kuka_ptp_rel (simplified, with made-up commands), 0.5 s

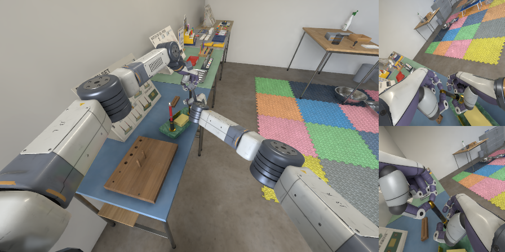R joints 69 -10 -81 39 0 -38 151, 798 154 896, 56 70 -43, 78 -63 0, 16, tips 17 25 107, 17 69 107, 6 43 74, -10 41 66, -21 39 59. L joints 89 13 -82 28 98 -59 -25, 794 150 953, -1 0 -100, -81 59 1, 2, tips 18 -34 106, 19 -57 108, 6 -45 63, -10 -42 56, -22 -42 51. Torso joints 634. Head 12 44. Camera 131 16 1350, 71 15 -69, 20 -98 0

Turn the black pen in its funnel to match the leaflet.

R: PTP_REL {A1 0.00, A2 -0.02, A3 0.01, A4 -0.12, A5 0.02, A6 0.11, A7 0.00}
L: PTP_REL {A1 5.73, A2 1.56, A3 -17.40, A4 16.07, A5 -21.06, A6 0.70, A7 64.38}
L: GRIP(0.0)
